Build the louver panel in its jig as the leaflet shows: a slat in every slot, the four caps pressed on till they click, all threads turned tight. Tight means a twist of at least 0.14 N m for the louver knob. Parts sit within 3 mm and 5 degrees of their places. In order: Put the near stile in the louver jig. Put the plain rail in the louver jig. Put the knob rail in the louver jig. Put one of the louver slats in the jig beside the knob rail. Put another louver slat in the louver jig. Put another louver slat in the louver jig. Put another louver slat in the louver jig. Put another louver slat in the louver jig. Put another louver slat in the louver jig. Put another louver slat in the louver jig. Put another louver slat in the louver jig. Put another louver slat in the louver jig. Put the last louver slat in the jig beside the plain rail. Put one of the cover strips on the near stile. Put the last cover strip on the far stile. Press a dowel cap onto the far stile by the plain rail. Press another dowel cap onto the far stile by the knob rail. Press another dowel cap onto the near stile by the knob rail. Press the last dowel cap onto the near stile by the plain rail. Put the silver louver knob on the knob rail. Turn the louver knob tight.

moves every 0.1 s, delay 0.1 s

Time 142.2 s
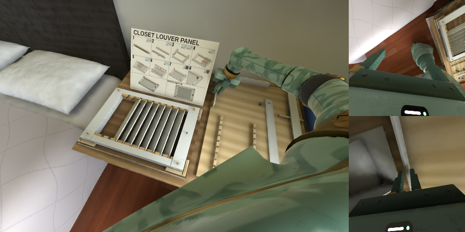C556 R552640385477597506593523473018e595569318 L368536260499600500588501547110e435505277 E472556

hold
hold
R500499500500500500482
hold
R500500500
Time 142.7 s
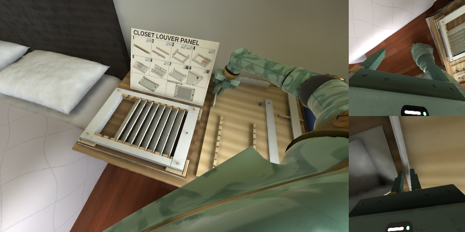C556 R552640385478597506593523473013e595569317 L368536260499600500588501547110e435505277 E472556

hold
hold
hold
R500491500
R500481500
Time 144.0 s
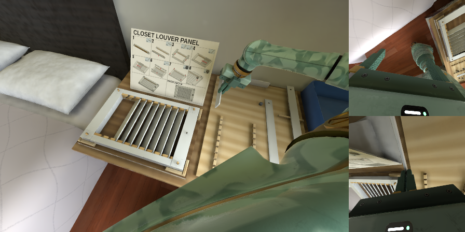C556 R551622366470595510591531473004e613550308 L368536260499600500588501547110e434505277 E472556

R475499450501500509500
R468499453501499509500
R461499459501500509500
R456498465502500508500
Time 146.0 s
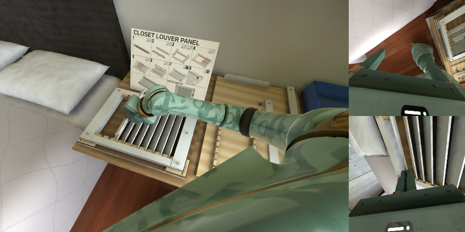C556 R449621333434572520568569477004e556595311 L368536260499600500588501547110e435505277 E472556

R482521504
R495520501
R501513500
hold
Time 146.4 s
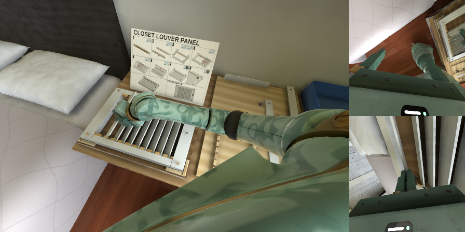C556 R439629335432570521567571478004e548597309 L368536260499600500588501547110e435505277 E472556

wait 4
R501500500
hold
hold
R503503499500500502500
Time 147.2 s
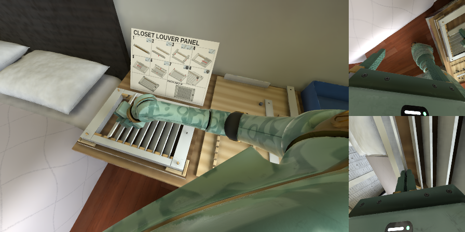C556 R440630335432570521566571478004e549597308 L368536260499600500588501547110e435505277 E472556

R505507498501501503500
R504509498
R502509499501500502500
R498508500
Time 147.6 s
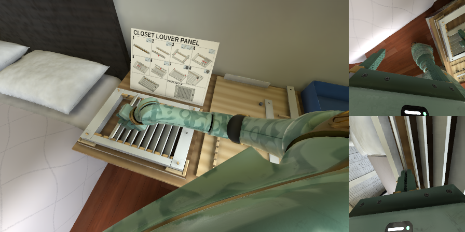C556 R441633334430568523564573478004e551598306 L368536260499600500588501547110e435505277 E472556

R495507501
R493508502
R491510503
R491509503
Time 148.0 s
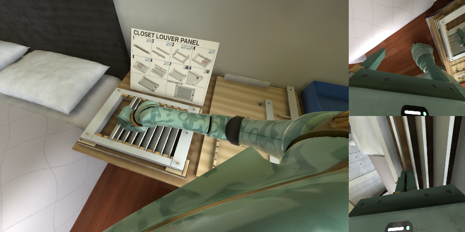C556 R439636335429566523563575479004e549599306 L368536260499600500588501547110e435505277 E472556

R493508502500500499510
R496505500500500499508
R499501500
hold
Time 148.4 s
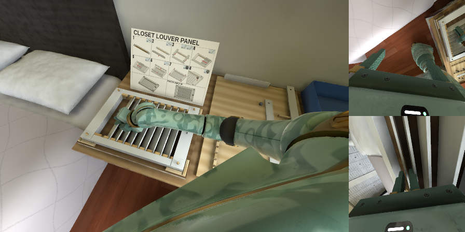C556 R436639336429567523563574479012e545599305 L368536260499600500588501547110e435505277 E472556

hold
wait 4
R499499499
hold
hold
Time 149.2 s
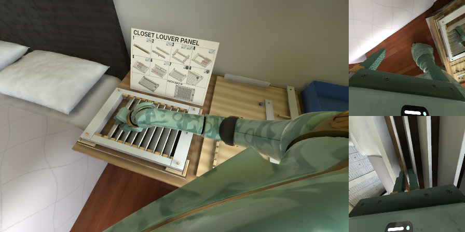C556 R435639336429567523564574479012e545599305 L368536260499600500588501547110e435505277 E472556

hold
R507493498
R513485496
R517474498500499499500
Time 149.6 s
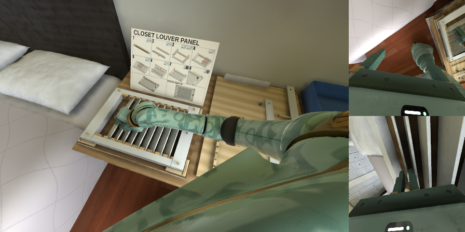C556 R437637335429567523564574479012e546599305 L368536260499600500588501547110e435505277 E472556

R520468500499497498506e520489517
R533477505498493494500
R547491510498488491500
R554499512498486490500
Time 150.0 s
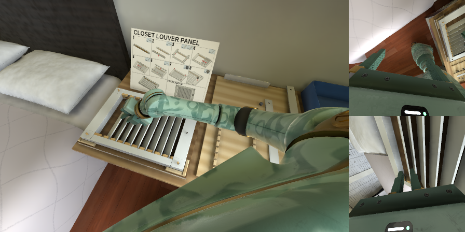C556 R449627336432572517569570483018e556594311 L368536260499600500588501547110e435505277 E472556

R555502512498486489500
R554502513498486489500
R555502514498486489500
R556501515499486489500
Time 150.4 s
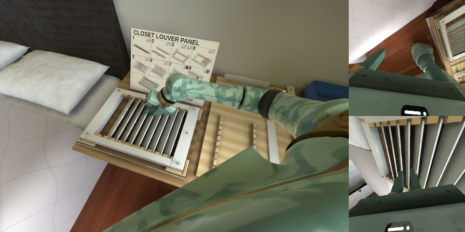C556 R473627342442581502581558497018e573583319 L368536260499600500588501547110e435505277 E472556

R555501516500486489500
R555502517501486489500
R555502518502486489500
R555501519502486489500
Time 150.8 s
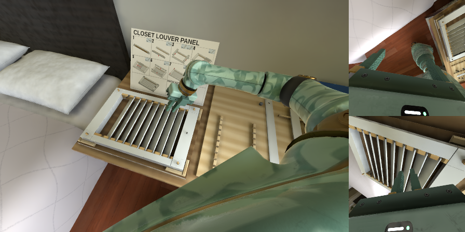C556 R496628349456589493588545515018e585573321 L368536260499600500588501547110e435505277 E472556

R555501520503487489500
R555500521504487490500
R555500521504487490500
R554500522504487489500
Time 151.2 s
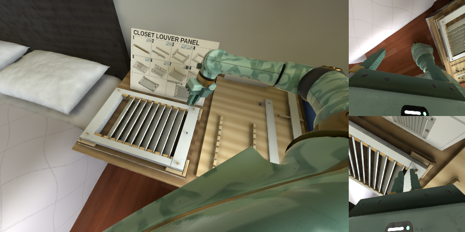C556 R520628357471595490589531535018e593565321 L368536260499600500588501547110e435505277 E472556

R554500523504486489500
R553500523505486490500
R553500524506487490500
R553500524506487490500
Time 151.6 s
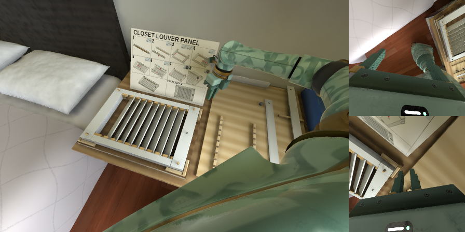C556 R543628367487599493583515554018e598560320 L368536260499600500588501547110e435505277 E472556

R551500525507487491500
R551500526508487491500
R551499526508487492500
R551499527508487493500
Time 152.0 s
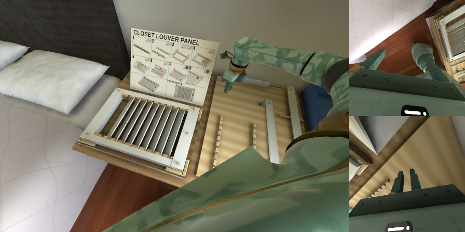C556 R565629378500600502571498570018e602557318 L368536260499600500588501547110e435505277 E472556

R550500528509487493500
R549500529510487493500
R548500529510487494500
R548499530510487494500
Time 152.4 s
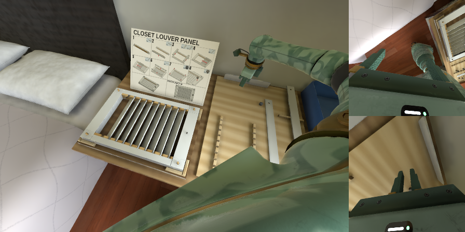C556 R587629391508598516555483582018e605555316 L368536260499600500588501547110e435505277 E472556

R547499530510487494500
R545502529510487495500
R539505526509489496500
R526510518507493497500
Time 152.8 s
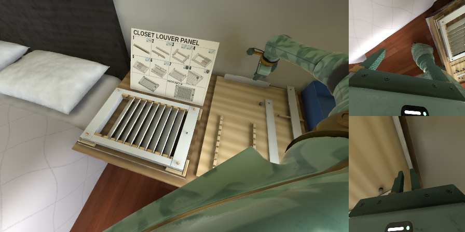C556 R607630403510595530537468587018e604557316 L368536260499600500588501547110e435505277 E472556

R513514509504496498500
R504510504
hold
hold
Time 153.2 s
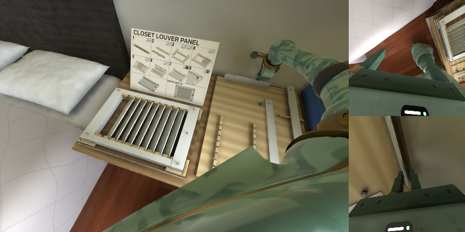C556 R612634407511593535531463588018e599561319 L368536260499600500588501547110e435505277 E472556

hold
R499503500501500500500
R498507501
R498511501501500500500
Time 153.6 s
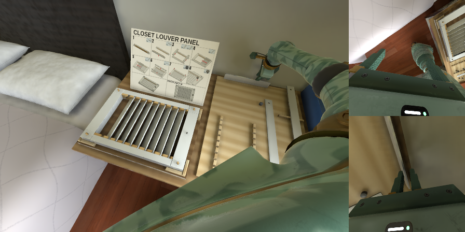C556 R611635407511593536531462587018e599561319 L368536260499600500588501547110e435505277 E472556

R498513501
R499512500
R500508500
R500504499
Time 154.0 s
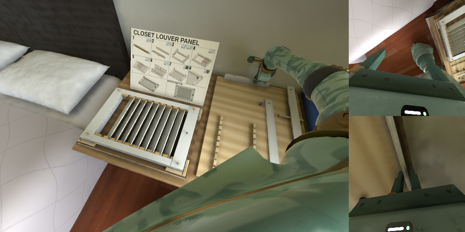C556 R611640408511592537532462587018e595564320 L368536260499600500588501547110e435505277 E472556

hold
hold
hold
R500499500500500500482
hold
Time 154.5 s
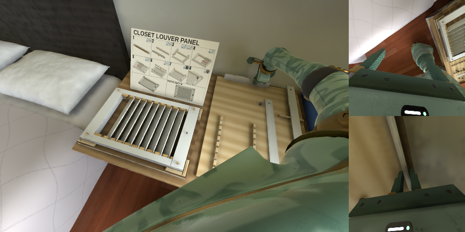C556 R611641408511592537532462587018e595565320 L368536260499600500588501547110e435505277 E472556

hold
hold
hold
hold
R499492497
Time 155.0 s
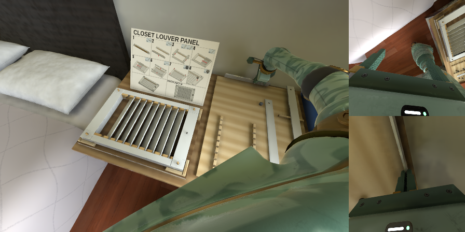C556 R611641408511592537532462587004e595565320 L368536260499600500588501547110e435505277 E472556

R498483493
R496473486
R493468478
R490467468
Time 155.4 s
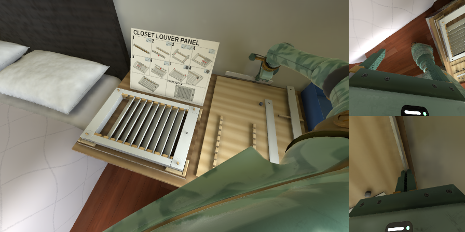C556 R610632404512592537531461587004e603560316 L368536260499600500588501547110e435505277 E472556

R487472460
R485483452
R483494448
R479499447
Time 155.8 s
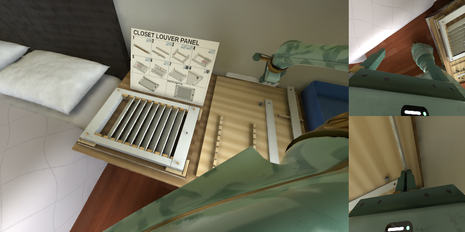C556 R604623386512592538531460586004e617541305 L368536260499600500588501547110e435505277 E472556

R476500449
R472500452498501502500
R468501454497503503500
R464501458495507503500
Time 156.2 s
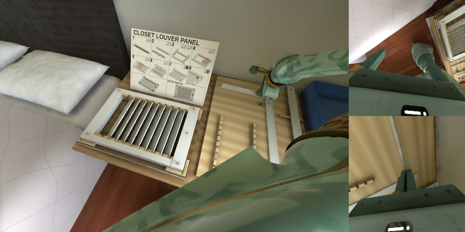C556 R593623365511593536533462586004e620526300 L368536260499600500588501547110e435505277 E472556

R462501462492511504500
R462501467490513506500
R464501473490514506500
R464501477490515506500
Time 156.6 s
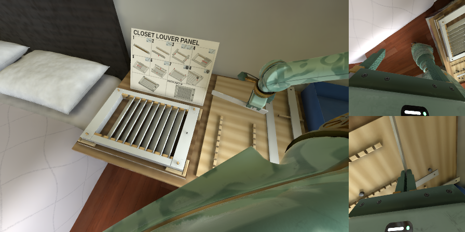C556 R577623349510597524549475583004e620527301 L368536260499600500588501547110e435505277 E472556

R463501478490515507500
R462500480490515508500
R460500482490515508500
R458500484491514508500
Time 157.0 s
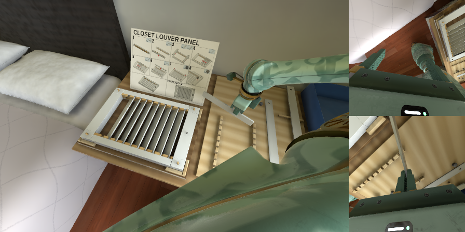C556 R561623340503600507568493573004e618538304 L368536260499600500588501547110e435505277 E472556

R457500486492514508500e488527511
R455499488492515509500e485526512
R452499489493515510500e483526512
R450499490494515510500
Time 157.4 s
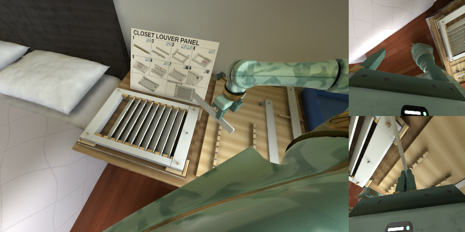C556 R542623335491599495583510556004e613550309 L368536260499600500588501547110e435505277 E472556

R448498491495514511500
R446498493495514511500
R445499494496515511500
R444499496497515511500
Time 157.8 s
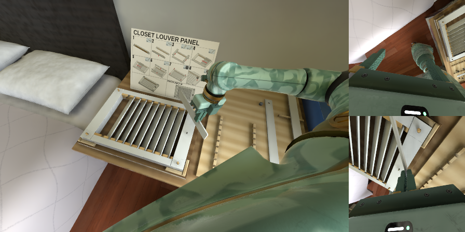C556 R519623331474596491590527535004e603562314 L368536260499600500588501547110e435505277 E472556

R443499498497514511500
R443498500498513511500
R443498501499513511500
R444499503499514511500
